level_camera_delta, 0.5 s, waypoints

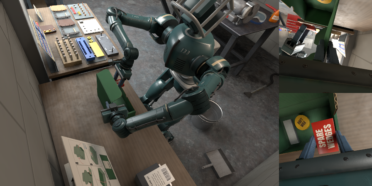R -34 752 685, -31 94 -16, -47 -1 88, 51. L -58 711 506, -33 42 85, -93 2 -38, 9. Base. Camera 1647, 10 77 64, 99 -13 0

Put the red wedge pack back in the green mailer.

R485573469499500500495 L500500500500500500498 B500500500
